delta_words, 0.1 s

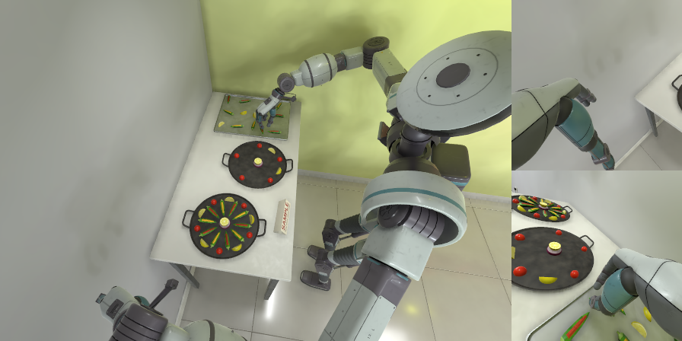R 85 986 992, 3 99 -13, -93 -2 -37, 6, tips 21 39 153, 24 77 155, 9 54 93. L -302 775 71, 0 100 0, 93 0 -37, 119, tips 21 13 152, 30 -130 154, 6 -130 154. Base. Camera 1925, 3 82 57, 100 -3 0

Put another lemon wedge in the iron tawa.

R left 14 down 1 away 49 cw 9 open 1t500499500i499500500m500500500 L right 0 B500500500
